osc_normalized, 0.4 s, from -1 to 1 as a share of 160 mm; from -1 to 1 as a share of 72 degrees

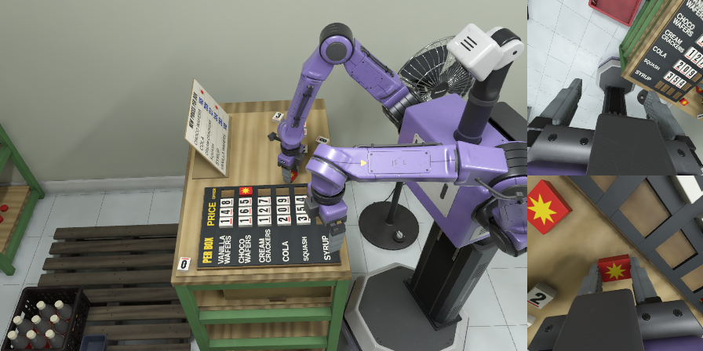R 377 -387 33, 0 0 -100, 82 58 0, 43. L 500 100 404, 0 0 -100, 0 -100 0, 94. Base. Camera 801 624 1262, -20 -63 -75, -93 35 -5

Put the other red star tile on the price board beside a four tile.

[-0.005, 0.175, 0.259, 0.000, -0.003, -0.297, 0.30, 0.000, 0.000, 0.000, 0.000, 0.000, 0.000, -1.00, 0.000, 0.000, 0.000]
